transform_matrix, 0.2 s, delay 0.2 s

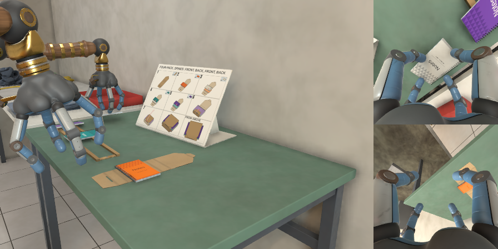R 458 -138 942, 24 6 -97, 77 59 23, 118, tips 0 -69 179, 68 0 179, 0 68 179, -68 0 179. L 356 652 859, 1 -1 -100, -84 -55 0, 106, tips 0 62 179, 46 0 176, 0 -63 179, -45 0 176. Base. Camera 705 -793 1184, 2 96 -27, 100 -3 -1
right matrix: -0.591 0.770 0.241 0.458 0.801 0.595 0.064 -0.138 -0.094 0.231 -0.968 0.942; gripper: 0.118; thumb: 0.000 -0.069 0.179; index: 0.068 0.000 0.179; middle: 0.000 0.068 0.179; ring: -0.068 0.000 0.179
left matrix: 0.549 -0.836 0.010 0.356 -0.836 -0.549 -0.008 0.652 0.012 -0.004 -1.000 0.859; gripper: 0.106; thumb: 0.000 0.062 0.179; index: 0.046 0.000 0.176; middle: 0.000 -0.063 0.179; ring: -0.045 0.000 0.176
base: 0.000 0.000 0.000

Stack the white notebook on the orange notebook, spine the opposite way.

right matrix: -0.591 0.770 0.241 0.458 0.801 0.595 0.065 -0.138 -0.093 0.232 -0.968 0.942; index: 0.069 0.000 0.179; middle: 0.000 0.069 0.179; ring: -0.069 0.000 0.179
left matrix: 0.527 -0.850 0.004 0.360 -0.850 -0.527 -0.001 0.639 0.003 -0.003 -1.000 0.884; gripper: 0.092; thumb: 0.000 0.050 0.177; middle: 0.000 -0.047 0.176
